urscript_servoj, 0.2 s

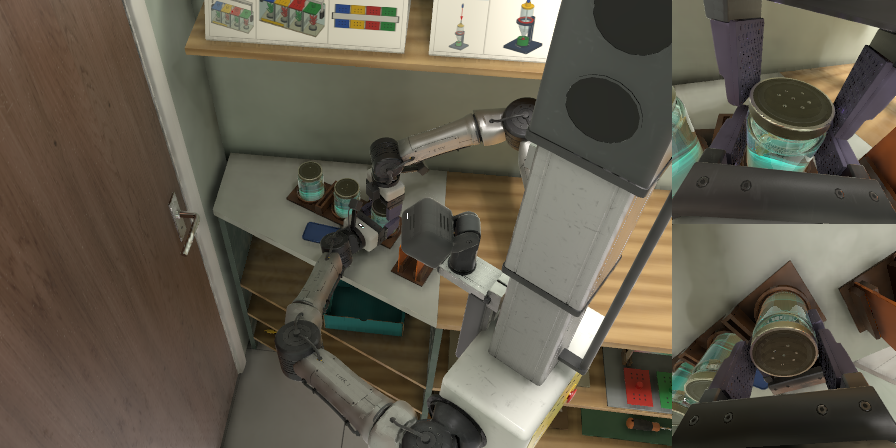R joints 119 45 -126 102 -72 73 155, 529 -269 104, 0 0 -100, -95 31 0, 68. L joints 76 -2 -97 65 3 26 -107, 529 -265 61, -8 -99 -9, -100 8 0, 68. Torso joints 234. Base. Camera -157 672 1540, 41 -45 -79, -76 -64 -3
servoj([2.0804, 0.7846, -2.1957, 1.7738, -1.2584, 1.2704, 2.7132]) # right
rq_move(72) # right
servoj([1.3271, -0.0312, -1.6977, 1.1411, 0.0568, 0.4561, -1.8685]) # left
rq_move(70) # left
set_torso([0.234])
set_base([0.000, 0.000, 0.0000])

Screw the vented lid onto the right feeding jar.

servoj([2.0826, 0.7824, -2.2002, 1.7724, -1.2574, 1.2678, 2.7536]) # right
rq_move(44) # right
servoj([1.3157, -0.0208, -1.6831, 1.1740, 0.0581, 0.3892, -1.8802]) # left
rq_move(26) # left
set_base([0.000, 0.000, -0.0001])
